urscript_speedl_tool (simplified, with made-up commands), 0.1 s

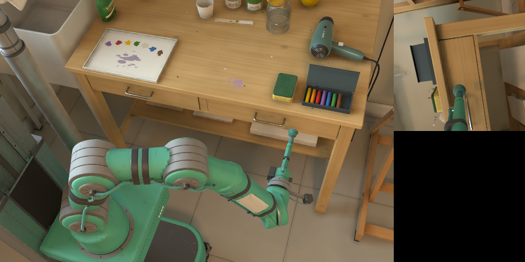R 193 1172 773, 31 10 94, -3 100 -9, 40. Camera 1239, -9 82 56, 99 11 0

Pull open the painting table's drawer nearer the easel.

speedl(in_tool([0.085, 0.055, 0.109, 0.31, 0.00, -0.05]), a=5)
rq_move(0)
